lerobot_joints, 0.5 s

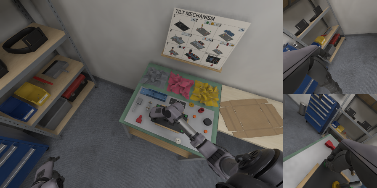R joints -9 17 98 48 -60 -52, 396 -280 803, 4 5 -100, 70 71 6, 0, tips 17 42 124, 21 52 126, 5 48 125, -11 41 62, -27 38 56. L joints -5 14 105 11 -63 4, 456 337 887, 0 0 -100, -100 0 0, 96, tips 15 12 123, 26 -105 124, 5 -106 125, -16 -106 122, -40 -102 103. Torso joints 571. Base. Head -36 60. Camera 214 -39 1667, 41 -29 -87, -58 -81 0
{"right_j1.pos": -9.4, "right_j2.pos": 16.7, "right_j3.pos": 97.6, "right_j4.pos": 47.5, "right_j5.pos": -59.9, "right_j6.pos": -51.9, "right_grip.pos": 0, "right_thumb_x.pos": 16.7, "right_thumb_y.pos": 42.2, "right_thumb_z.pos": 123.5, "right_index_x.pos": 20.8, "right_index_y.pos": 52.0, "right_index_z.pos": 126.0, "right_middle_x.pos": 5.0, "right_middle_y.pos": 48.4, "right_middle_z.pos": 124.6, "right_ring_x.pos": -11.4, "right_ring_y.pos": 40.7, "right_ring_z.pos": 62.0, "right_little_x.pos": -27.2, "right_little_y.pos": 38.1, "right_little_z.pos": 56.3, "left_j1.pos": -5.4, "left_j2.pos": 13.6, "left_j3.pos": 105.5, "left_j4.pos": 11.3, "left_j5.pos": -62.7, "left_j6.pos": 4.0, "left_grip.pos": 100, "left_thumb_x.pos": 15.0, "left_thumb_y.pos": 12.0, "left_thumb_z.pos": 123.1, "left_index_x.pos": 25.9, "left_index_y.pos": -105.4, "left_index_z.pos": 124.4, "left_middle_x.pos": 5.0, "left_middle_y.pos": -106.2, "left_middle_z.pos": 125.3, "left_ring_x.pos": -16.1, "left_ring_y.pos": -106.3, "left_ring_z.pos": 121.7, "left_little_x.pos": -39.7, "left_little_y.pos": -102.0, "left_little_z.pos": 103.2, "t1.pos": 570.9, "forward.pos": 0.0, "left.pos": 0.0, "turn_left.pos": 0.0, "pan.pos": -35.5, "tilt.pos": 60.1}

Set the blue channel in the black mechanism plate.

{"right_j1.pos": -10.3, "right_j2.pos": 19.7, "right_j3.pos": 103.2, "right_j4.pos": 48.2, "right_j5.pos": -62.2, "right_j6.pos": -47.4, "right_grip.pos": 75, "right_thumb_x.pos": 14.9, "right_thumb_y.pos": 3.0, "right_thumb_z.pos": 124.7, "right_index_x.pos": 23.9, "right_index_y.pos": 89.7, "right_index_z.pos": 125.8, "right_middle_x.pos": 5.0, "right_middle_y.pos": 90.0, "right_middle_z.pos": 124.9, "right_ring_x.pos": -11.5, "right_ring_y.pos": 39.9, "right_ring_z.pos": 65.1, "right_little_x.pos": -27.2, "right_little_y.pos": 37.4, "right_little_z.pos": 59.3, "left_j1.pos": -5.4, "left_j2.pos": 13.6, "left_j3.pos": 105.6, "left_j4.pos": 11.3, "left_j5.pos": -62.8, "left_j6.pos": 4.1, "left_grip.pos": 100, "left_thumb_x.pos": 15.0, "left_thumb_y.pos": 12.0, "left_thumb_z.pos": 123.1, "left_index_x.pos": 25.9, "left_index_y.pos": -105.4, "left_index_z.pos": 124.4, "left_middle_x.pos": 5.0, "left_middle_y.pos": -106.2, "left_middle_z.pos": 125.3, "left_ring_x.pos": -16.1, "left_ring_y.pos": -106.3, "left_ring_z.pos": 121.7, "left_little_x.pos": -39.7, "left_little_y.pos": -102.0, "left_little_z.pos": 103.2, "t1.pos": 571.0, "forward.pos": 0.2, "left.pos": 0.1, "turn_left.pos": 0.0, "pan.pos": -35.4, "tilt.pos": 60.1}
